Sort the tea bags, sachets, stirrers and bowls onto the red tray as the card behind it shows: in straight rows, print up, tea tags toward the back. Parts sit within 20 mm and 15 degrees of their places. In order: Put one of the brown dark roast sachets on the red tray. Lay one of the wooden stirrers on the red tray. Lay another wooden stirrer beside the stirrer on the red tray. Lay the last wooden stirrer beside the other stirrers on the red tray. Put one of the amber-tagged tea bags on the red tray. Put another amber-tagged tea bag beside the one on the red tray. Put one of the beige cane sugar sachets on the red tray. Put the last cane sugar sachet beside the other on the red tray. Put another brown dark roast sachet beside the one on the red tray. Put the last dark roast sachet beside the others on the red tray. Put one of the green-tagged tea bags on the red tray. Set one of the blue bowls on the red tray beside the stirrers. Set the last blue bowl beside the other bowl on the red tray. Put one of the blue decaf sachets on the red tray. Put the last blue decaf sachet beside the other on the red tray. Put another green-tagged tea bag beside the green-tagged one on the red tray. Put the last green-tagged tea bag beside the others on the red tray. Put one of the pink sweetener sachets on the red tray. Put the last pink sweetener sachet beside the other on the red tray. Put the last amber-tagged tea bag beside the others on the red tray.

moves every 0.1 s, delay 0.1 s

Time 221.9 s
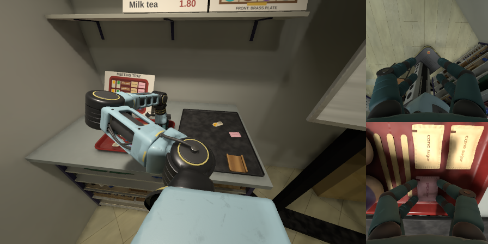C537 R470625394501600500507500600036t519474631i519527631m481527631r481473631e446547325 L440563164500600500437500578040t519528631i519472631m481472631r481528631e491527110 E417537

R527472498i500502500
R547474497500499500500i500501500e512482510
R564482497500498500500
R572490497
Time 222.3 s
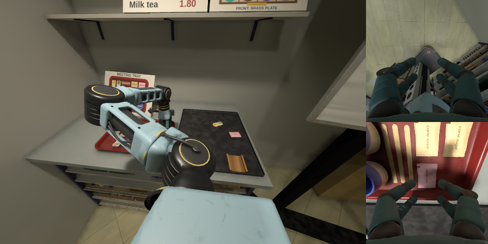C537 R483617394500600501506499600041t519471631i519529631m481529631r481471631e450541328 L440563164500600500437500578040t519528631i519472631m481472631r481528631e492527110 E417537

R575496496500498500500
R575498496500498500500
R575499495500498499500
R576499495500498499500
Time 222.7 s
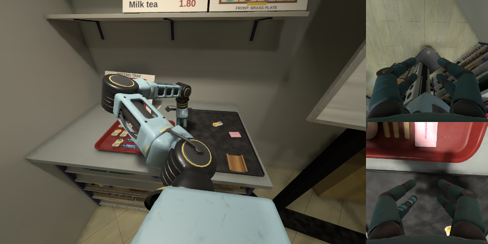C537 R505615393499600500504500600041t519471631i519529631m481529631r481471631e460539338 L440563164500600500437500578040t519528631i519472631m481472631r481528631e491527110 E417537

R576500495500498499500
R576500495500498499500
R576500495500498499500
R576499495500498499500
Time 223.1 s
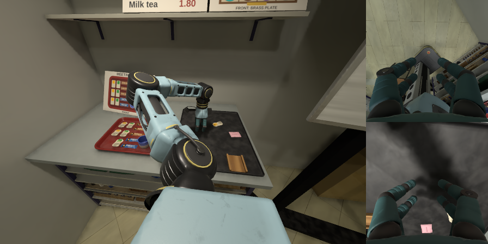C537 R534615391500600500501500600041t519471631i519529631m481529631r481471631e474541349 L440563164500600500437500578040t519528631i519472631m481472631r481528631e491527110 E417537

R575500496500497499500
R575500496
R573502496501498500500
R569503495501498499500
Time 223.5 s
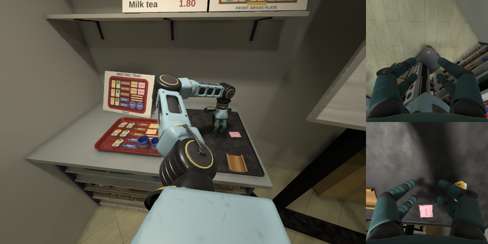C537 R557615391500600499498501600041t519471631i519529631m481529631r481471631e494548356 L440563164500600500437500578040t519528631i519472631m481472631r481528631e491527110 E417537

R558507496
R546511497
R529514498
R515514499
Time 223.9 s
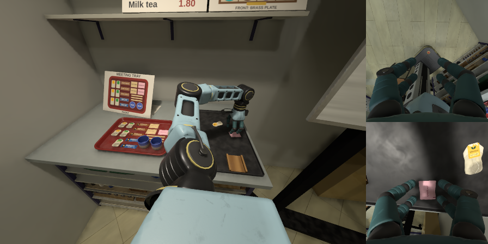C537 R577619389500600499497501600041t519471631i519529631m481529631r481471631e509555357 L440563164500600500437500578040t519528631i519472631m481472631r481528631e491527110 E417537

R505510500
R501505500501500500500
hold
hold
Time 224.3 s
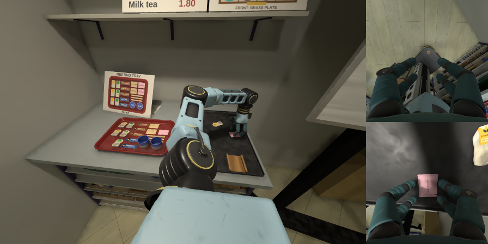C537 R578622390500600500497500600041t519471631i519529631m481529631r481471631e510556357 L440563164500600500437500578040t519528631i519472631m481472631r481528631e491527110 E417537

hold
hold
hold
R499499499
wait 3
R500506500500499500500
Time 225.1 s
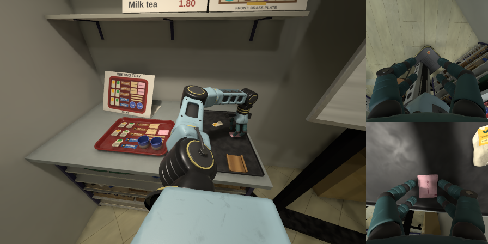C537 R578622390500600500497500600041t519471631i519529631m481529631r481471631e510556357 L440563164500600500437500578040t519528631i519472631m481472631r481528631e491527110 E417537

R501512501
R501513501500499500500
R501509500
hold
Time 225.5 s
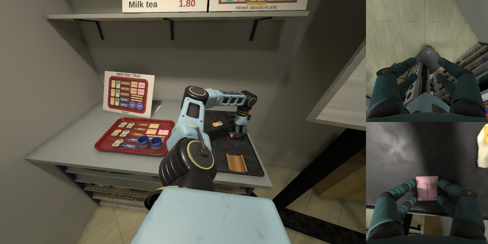C537 R578626390500600500496500600041t519471631i519529631m481529631r481471631e511556357 L440563164500600500437500578040t519528631i519472631m481472631r481528631e491527110 E417537

R500501499
hold
Rt500504500i500495500m500495500r500505500
hold
Rt500504500
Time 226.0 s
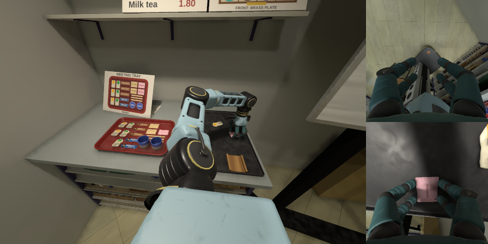C537 R578626390500600500496500600035t519474631i519526631m481526631r481474631e511557357 L440563164500600500437500578040t519528631i519472631m481472631r481528631e491527110 E417537

Rt500504500i500501500m500495500r500505500
Rt500504500m500495500
Rt500504500i500502500r500505500
Rt500504500m500495500r500505500
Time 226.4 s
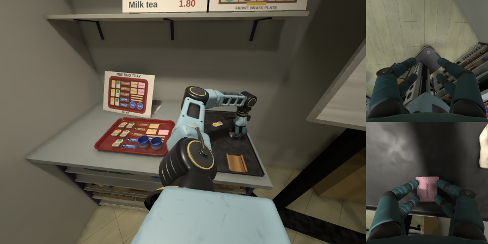C537 R578626390500600500496500600032t519478631i519527631m481522631r481478631e511556357 L440563164500600500437500578040t519528631i519472631m481472631r481528631e491527110 E417537

Rt500504500m500495500
Rt500504500m500495500r500505500
Rt499500500i500499500m500498500r500501500
Rt500503499i500493499m500493498r500506498
Rt500504499r500507498
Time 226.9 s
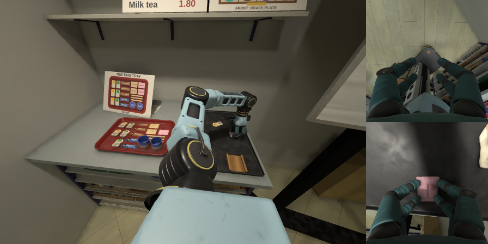C537 R579626390500600500496500600028t519480631i519524631m481522632r481480631e511556357 L440563164500600500437500578040t519528631i519472631m481472631r481528631e491527110 E417537

Rt500504499
R500498500m500492498
R500494500
R500487500
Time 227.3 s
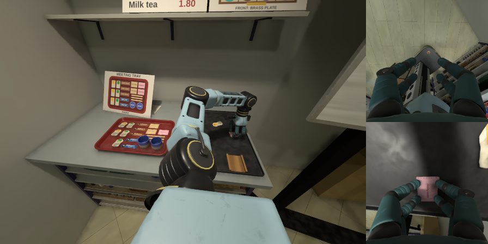C537 R578625390500600500496500600026t519480631i519523631m481522632r481480631e511556357 L440563164500600500437500578040t519528631i519472631m481472631r481528631e491527110 E417537

R499481499
R499476499
R499475499
R500481499
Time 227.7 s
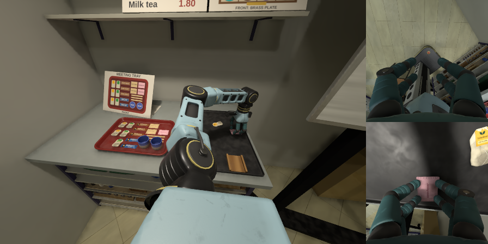C537 R578618390500600500496500600026t519480631i519523631m481522632r481480631e510555357 L440563164500600500437500578040t519528631i519472631m481472631r481528631e491527110 E417537

hold
hold
hold
hold
R488499501
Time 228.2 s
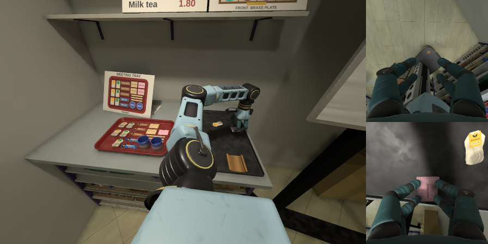C537 R578616390500600500496500600026t519480631i519523631m481522632r481480631e510555357 L440563164500600500437500578040t519528631i519472631m481472631r481528631e491527110 E417537

R475499504500497500500
R458499507500485500500
R445499509500472500500
R439499509499461500500
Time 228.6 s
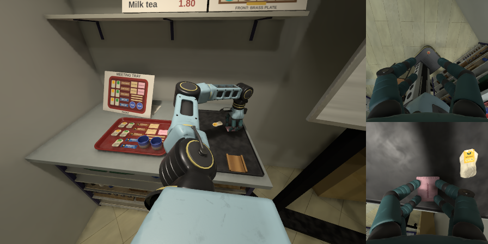C537 R564616393500600501476499597026t519480631i519523631m481522632r481480631e499550357 L440563164500600499437500578040t519528631i519472631m481472631r481528631e491527110 E417537

R439499509499456500500
R442499509499454500500
R445499509499453500500
R448499508499453500500
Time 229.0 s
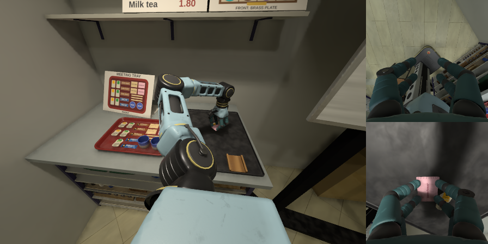C537 R544616396501600500429500570026t519481631i519523631m481522632r481480631e485543353 L440563164500600499437500578040t519528631i519472631m481472631r481528631e491527110 E417537

R449499508499454500500
R451499507499454501500
R451499508500454501500
R452499507500454501500
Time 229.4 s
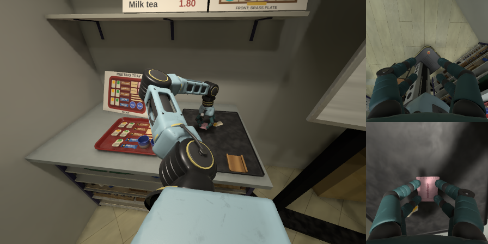C537 R527616399500600500402500522026t519481631i519523631m481522632r481480631e475539348 L440563164500600499437500578040t519528631i519472631m481472631r481528631e491527110 E417537

R453499507500454500500
R453499507500454500500
R452499508500454500500
R452499508500454500500
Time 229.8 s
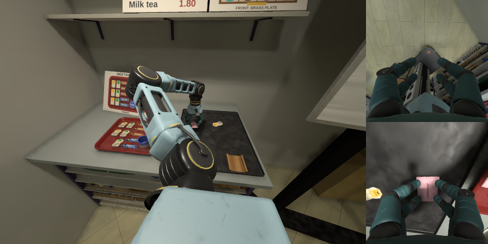C537 R512616401501600501404501474026t519481631i519523631m481522632r481480631e468535343 L440563164500600499437500578040t519528631i519472631m481472631r481528631e491527110 E417537

R451499508499454500500
R450499508499454501500
R449500508500455501500
R447501509500455501500
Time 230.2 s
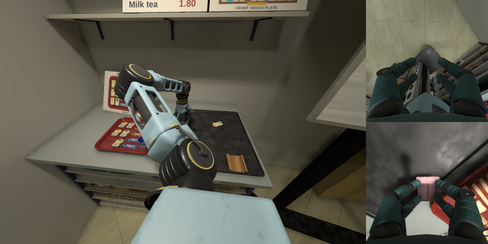C537 R493616404500600500437500422026t519481631i519523631m481522632r481480631e464534339 L440563164500600499437500578040t519528631i519472631m481472631r481528631e491527110 E417537

R445503509500456500500
R448506508500459500500
R454510507500465501500
R466516505500475501500
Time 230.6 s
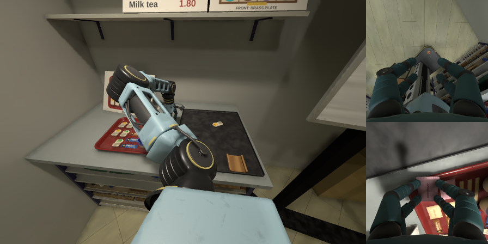C537 R477618407501600500475500403026t519481631i519523631m481522632r481480631e461535337 L440563164500600500437500578040t519528631i519472631m481472631r481528631e491527110 E417537

R478520504501484501500
R489519502501492501500
R496515500
R500510499
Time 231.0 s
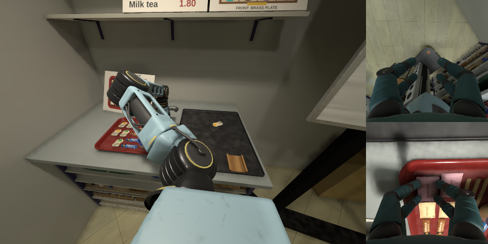C537 R471624408500600500489500401026t519481631i519523631m481522632r481480631e460538338 L440563164500600500437500578040t519528631i519472631m481472631r481528631e491527110 E417537

Rt500503499r500506498
R501502499t500501499i500498499m500495498r500503498
Rt500496500i500501500m500500499r500498500
Rt500494500i500503500m500504499r500494500
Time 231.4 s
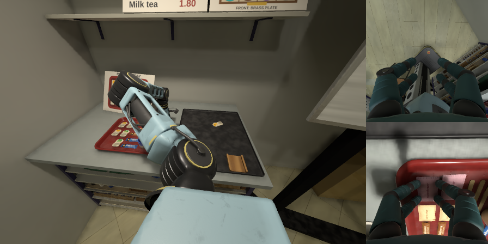C537 R471626408500600500489500401028t519479631i519523630m481522631r481479631e460539339 L440563164500600500437500578040t519528631i519472631m481472631r481528631e491527110 E417537

Rt500494501i500503501m500505500
Rm500505500r500494500
Rt500498500r500497500
Rm500501500r500499500
